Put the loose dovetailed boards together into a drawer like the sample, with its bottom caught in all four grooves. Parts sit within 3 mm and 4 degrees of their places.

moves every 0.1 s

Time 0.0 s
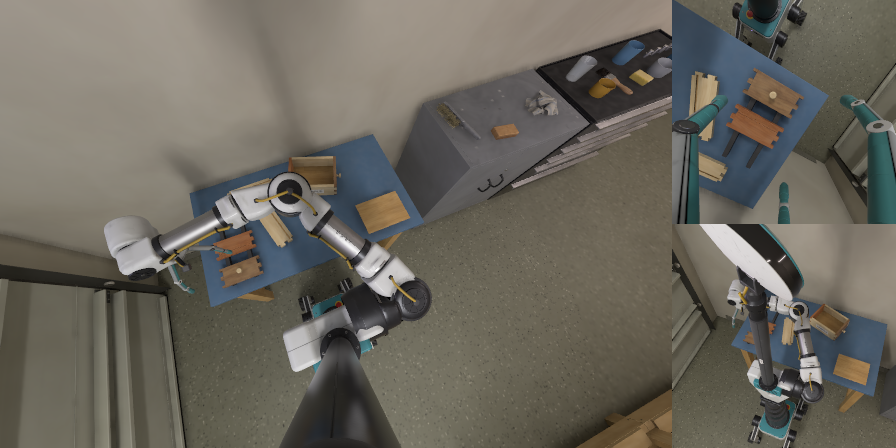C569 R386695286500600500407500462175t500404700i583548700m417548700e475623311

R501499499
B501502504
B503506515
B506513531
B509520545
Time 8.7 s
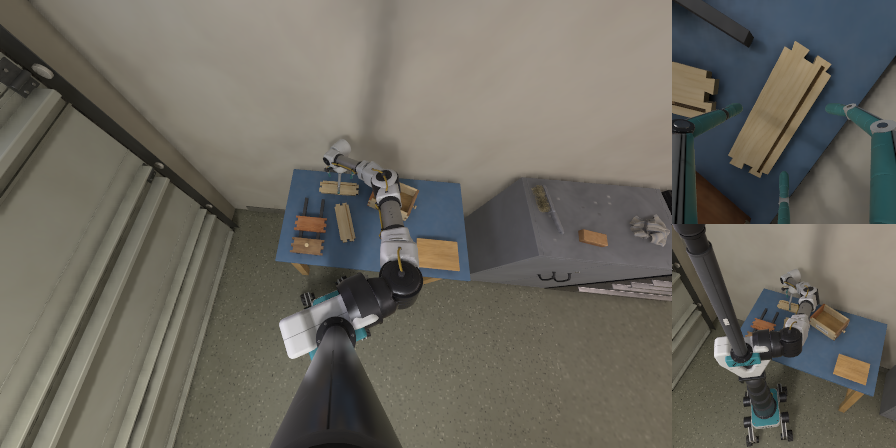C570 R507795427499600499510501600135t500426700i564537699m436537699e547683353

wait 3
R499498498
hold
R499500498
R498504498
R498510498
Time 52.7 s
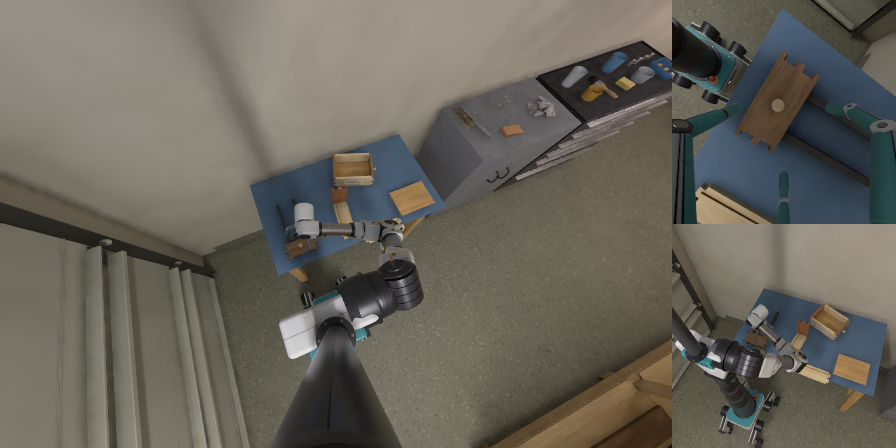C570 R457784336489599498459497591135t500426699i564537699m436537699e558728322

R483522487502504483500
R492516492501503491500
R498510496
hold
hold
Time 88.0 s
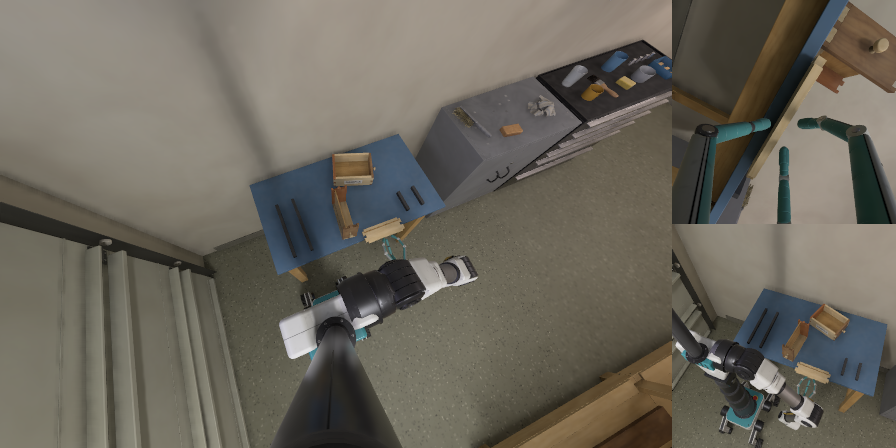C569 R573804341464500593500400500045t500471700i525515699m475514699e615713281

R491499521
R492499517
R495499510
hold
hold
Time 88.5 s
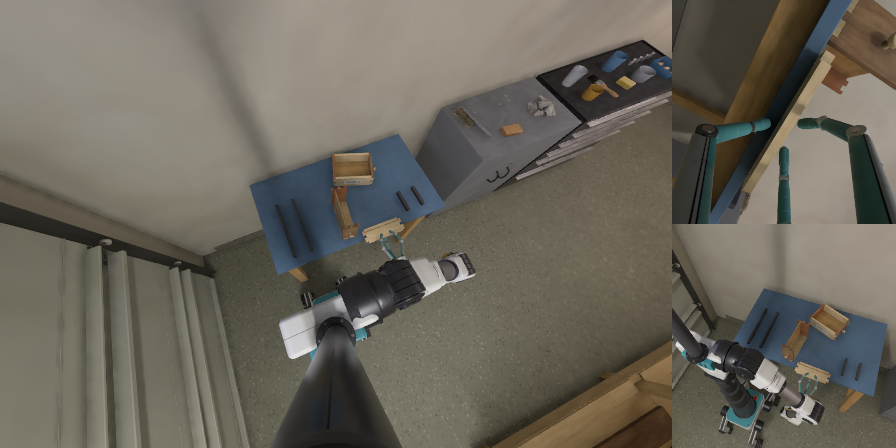C569 R571804347464500593500400500045t500471700i525515699m475514699e614713284

hold
hold
Rt500506500i496497500m505497500
Rt500511500i491494500m509494500
Rt500512500i490494500m510494500
Rt500506500i490494500m509495500
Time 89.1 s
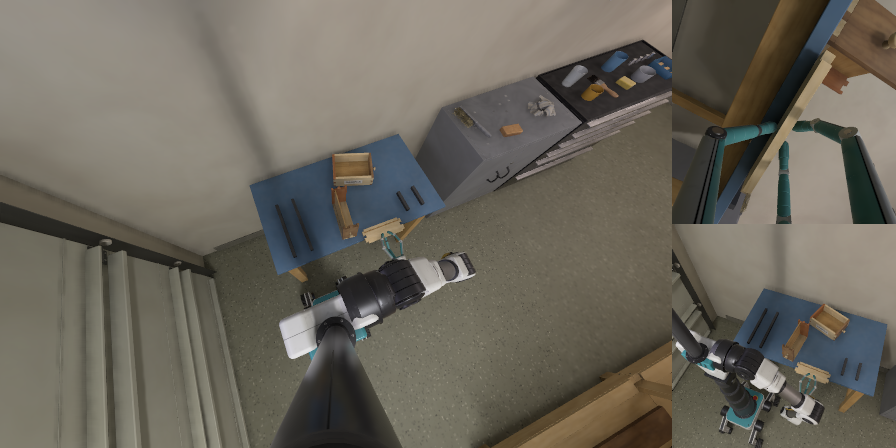C569 R571804347464500593500400500022t500483700i515509699m485509699e614713284

Rt500505500i496498500m504498500
Rt500501500i500499500m501500500
Rt500512496i489493495m511493495
Rt500521492i477486489m523485489
R499497500t500529488i469481484m531481484
R499494500t500530487i478481487m523481487
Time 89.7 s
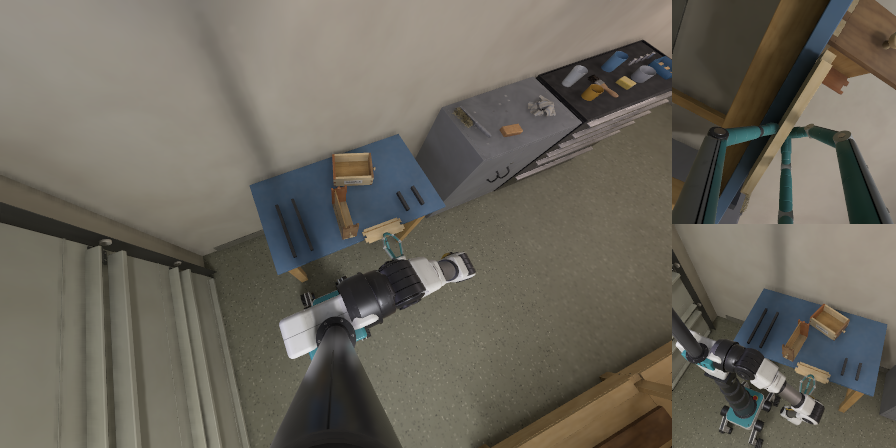C569 R571804347464500593500400500007t500485699i504506696m496506697e614713284

R499488501m521481487
R498481504t500528488i480480488m521480487
R496474508501500499500i480479488m520479487
R494468512503500497500
R493465515507500493500i481478488m520478487
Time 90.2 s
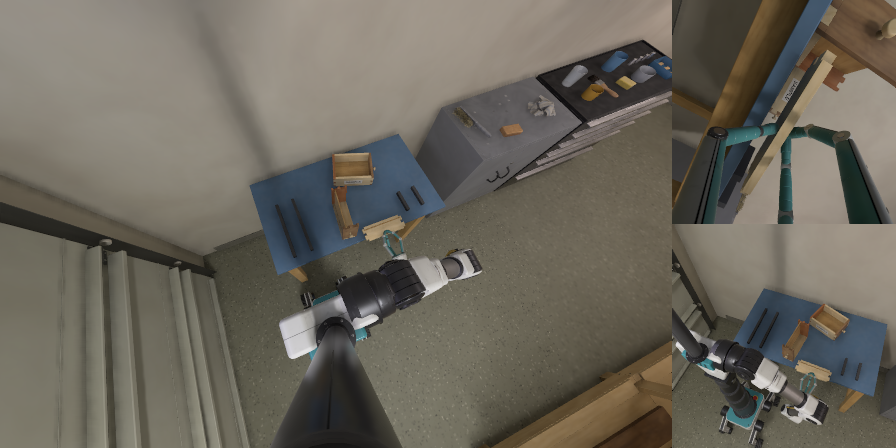C569 R570797350464500593499400500007t500485699i504506696m496506696e618707286

R492464517512499487500
R492465516519499479500i483478489m519478488
R493466514526499472500
R493467512532499467500e496503504
R493467511535500464500i483479488m517479488e495505504
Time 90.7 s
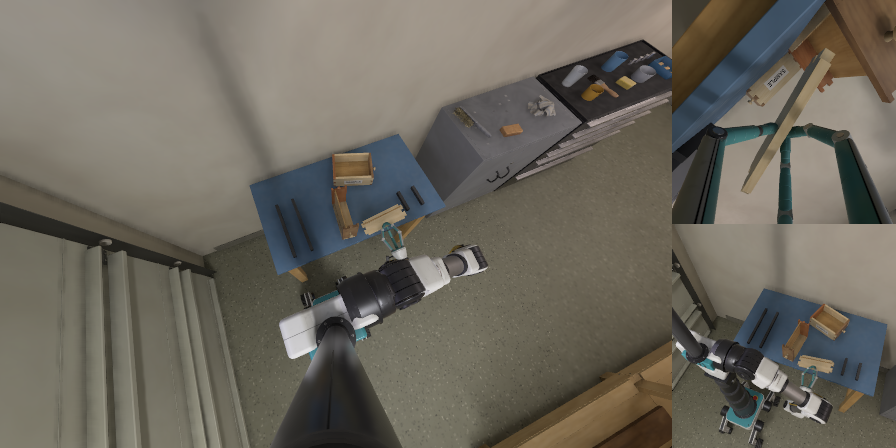C569 R567783356461487591470408474006t500484699i504505696m496505697e620703289

R491467511538500463500e494506505
R489467511539500464500t500530487i484478489m516478489
R487467511540499465500
R485467512541499466500
R483468513543498468500t500531487i485478489m515478489
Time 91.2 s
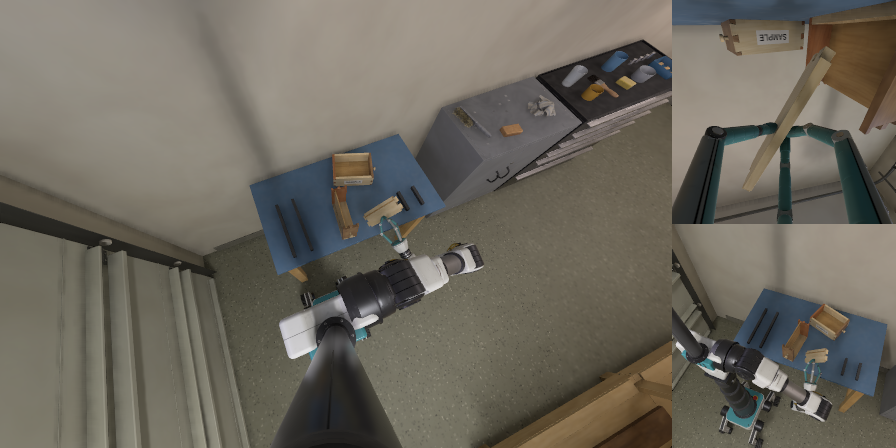C569 R562769360447463577435459436006t500483699i505504696m496504697e618705291

R480469513544497469500
R478471514545496471500i486478490m514478489
R475472515545495472500e489504519
R472473516546494474500i487478490m513478490
R468474516546492475500
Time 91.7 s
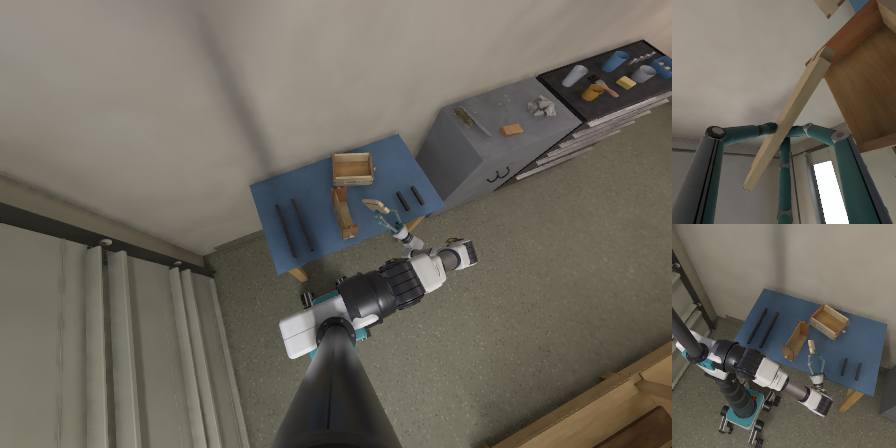C569 R552756364425451545437530429006t500484699i505504696m496504697e614706296

R465476517546490475500i488478490m512477490
R462478518545488475500
R459481519545486475500i489477491m511477491
R456483520544484475500
R455488520542484475500t500532487i490477491m510476491e485485537
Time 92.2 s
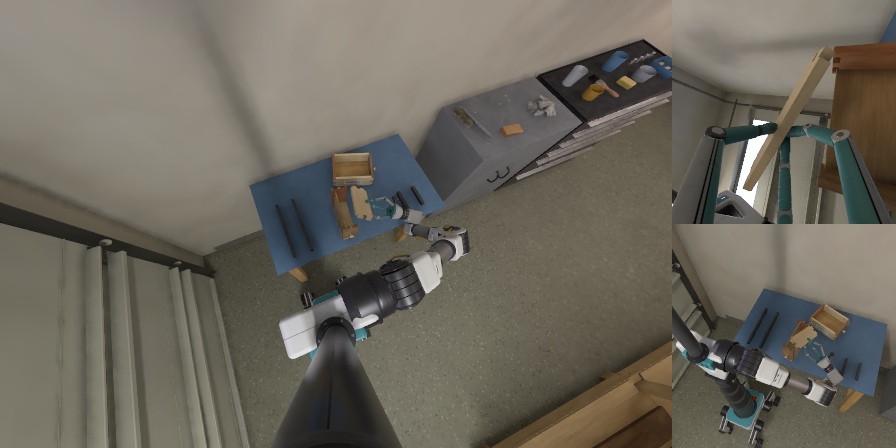C570 R535749368406465502468585459007t500483699i505504696m496504697e610704307

R457492519538485477500
R462498516532487480500
R470502512525490484500
R479505507517493488500
R488506504510496493500
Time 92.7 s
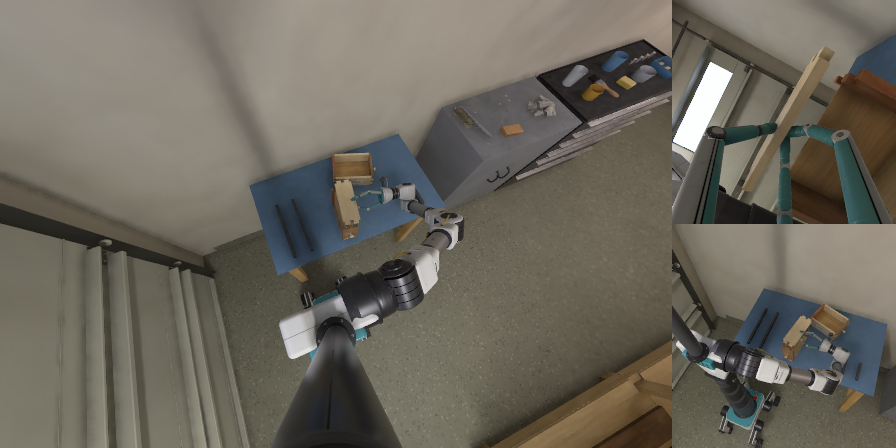C570 R521751373403496476497600496007t500483699i505504696m496504697e605699318

R494505501
hold
R498500498
hold
hold
hold
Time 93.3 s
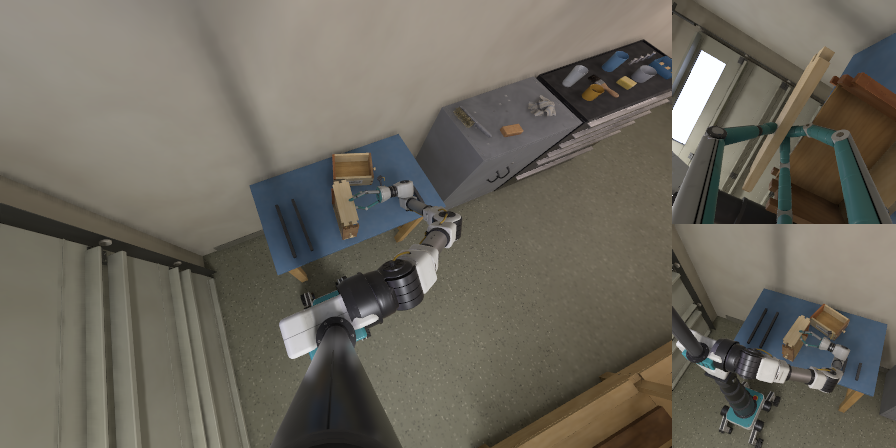C570 R519753373403500474500600500007t500483699i505504696m496504697e604699319

hold
R500497497
hold
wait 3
R499500498t500533486m509476491
R499502498
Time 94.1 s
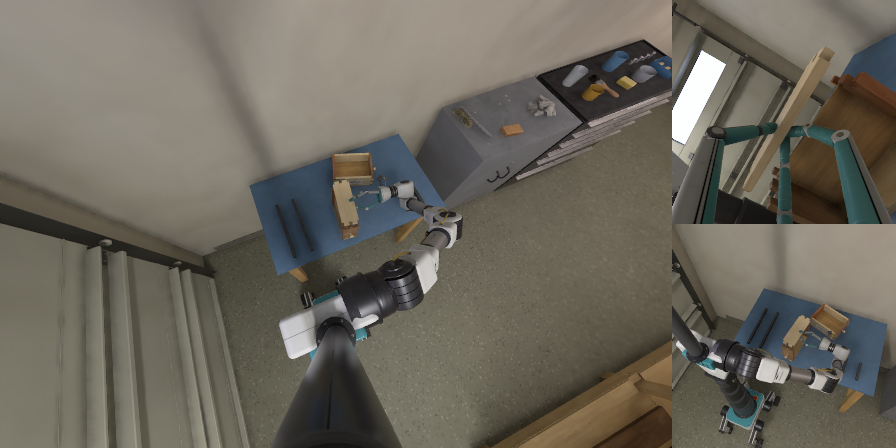C570 R519753373403500474500600500007t500483699i505504696m496504697e604699319

R499505498499499500500
R499508498
R499511498499498500500
R498512497499498501500
R498513497499498501500
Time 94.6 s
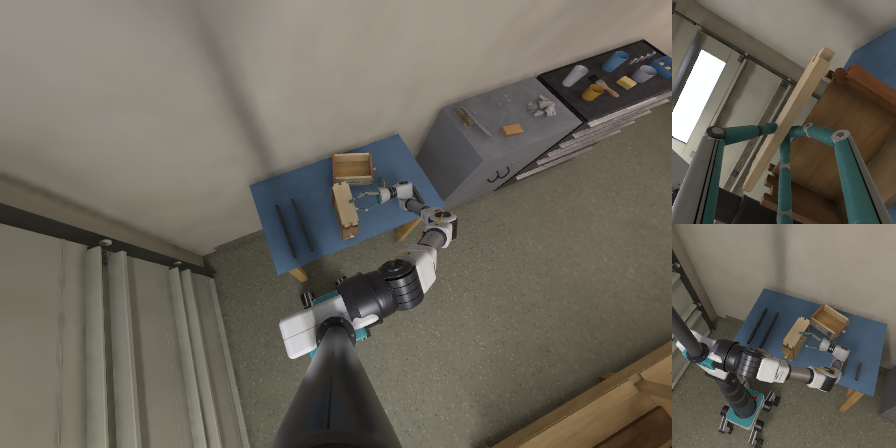C570 R519757373404499473499600499007t500484699i505504696m496504697e600703320

R499512498
R499509498499499500500
R499506498
hold
hold
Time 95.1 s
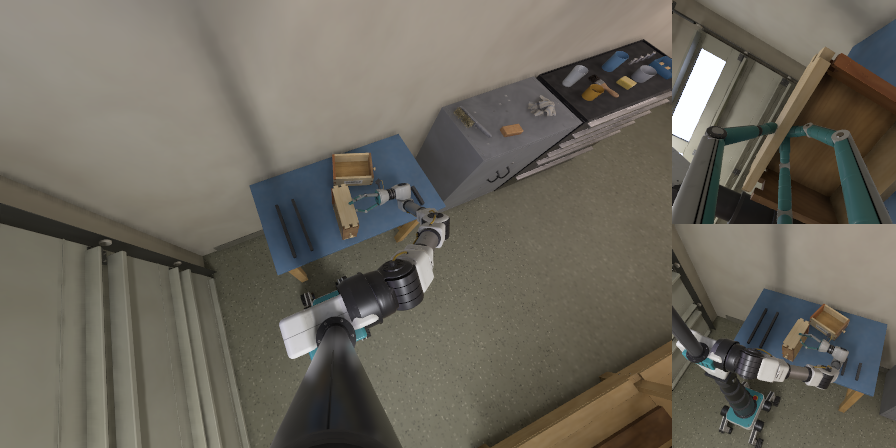C570 R519762373404498471499600498007t500484699i505504696m496504697e596706321

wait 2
R499498498
R499499498500499500500
R498500499t500533485i491477492
R498501499
R499501498
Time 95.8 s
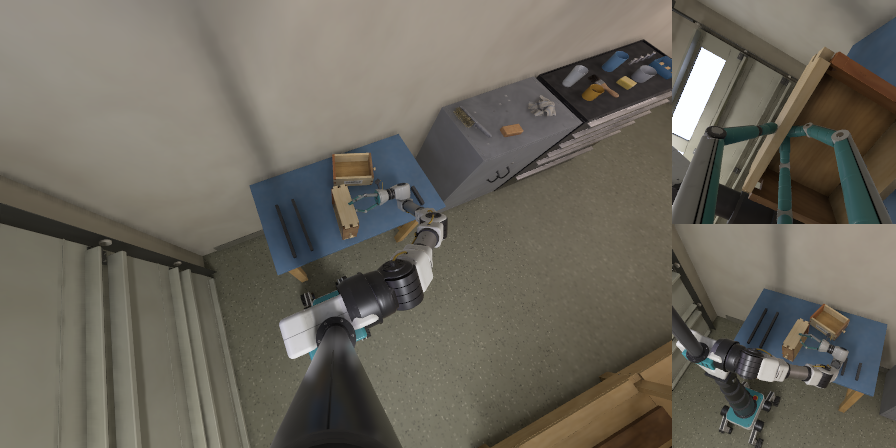C570 R519762373404498470499600498007t500484698i505504697m496504697e595707321

R499501498
R500502498
R499504498
R499504498
R499504498
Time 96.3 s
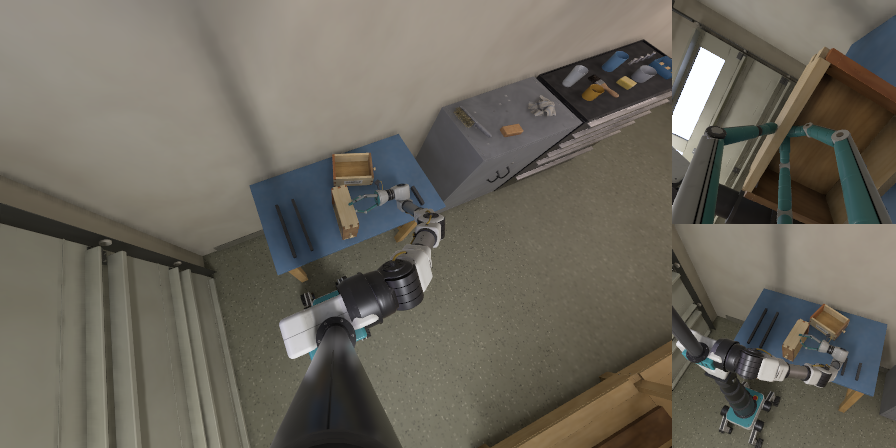C570 R519764373404499471499600498007t500484698i505504697m496504697e593709321

R499504498
R499504498
R499503498
hold
hold
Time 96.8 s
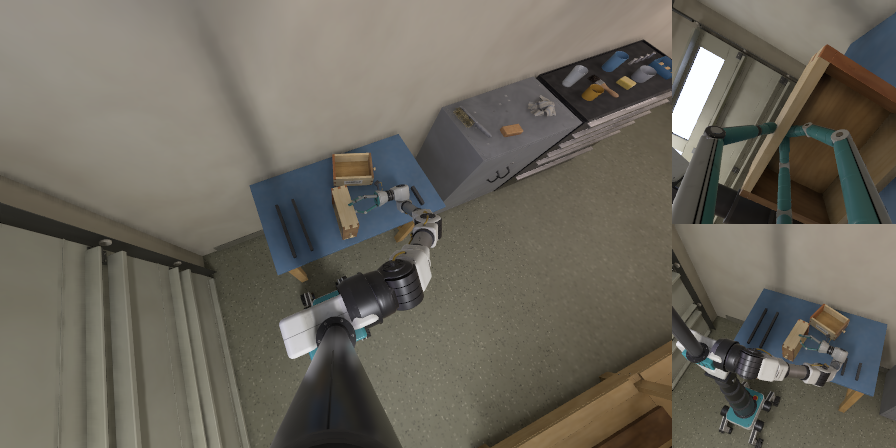C570 R519766373404498471499600498007t500482698i505503696m495503697e591710322

hold
Rt500526489i493484494m510489494
Rt500509497i498495498m502494498
Rt500499500i500501500m499500500
Rt500499500i501501500m499501500
Rt500499500i502501500m498501500
Rt500499500i502501500m498501500
Rt500495500i507504501m493504501
Rt500491500i513507502m487507502
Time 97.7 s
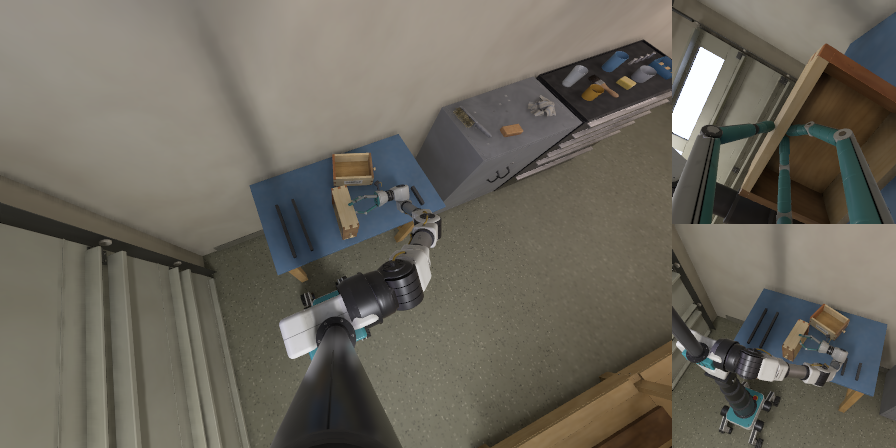C570 R519766373404498471499600498017t500477699i509506697m491506697e591711322

Ri512507502m487507502
Rt500498500i508504501
Rt500499501i507503501m493503501
R501498498t500494501i510505501m491505501
R503499499t500493500i509505500m491505500
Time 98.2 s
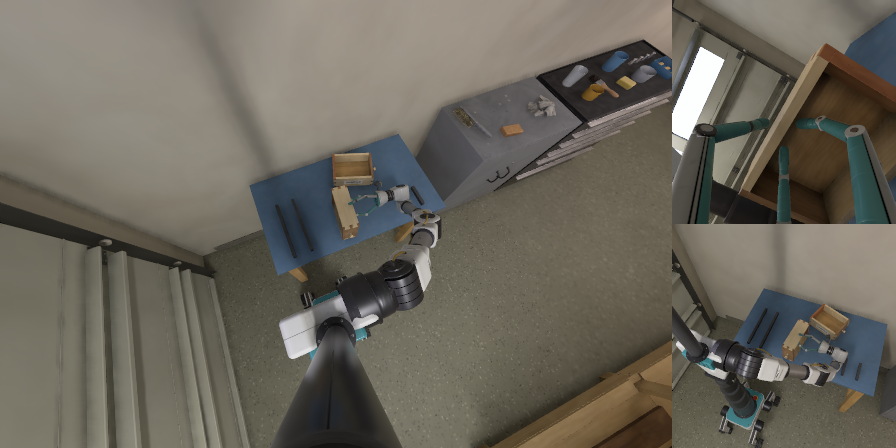C570 R519766373404498471499600498047t500468700i525514699m475515700e591711322

R509500501i506504500
R516500503
R527499506
R534496508e463515511
R532493507e464513512
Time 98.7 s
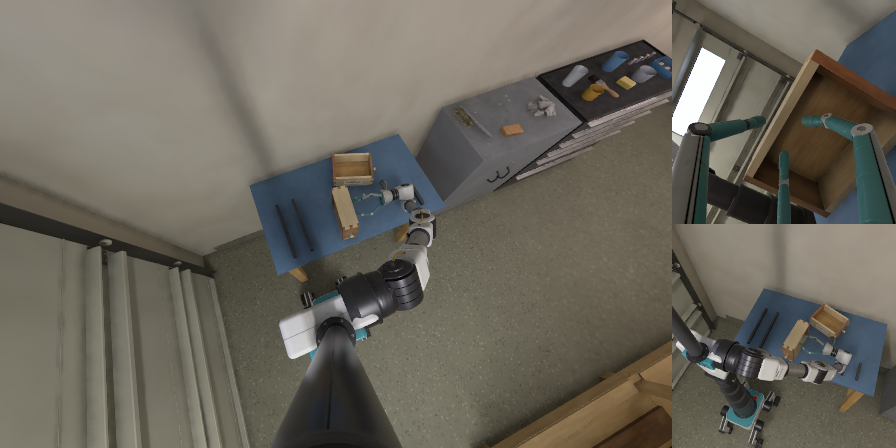C570 R527767375404498471499600497060t500463699i531518699m469518699e585713324

R523490505e474505512
R514489502e489496511
R508491499e498493508
R504493497
hold
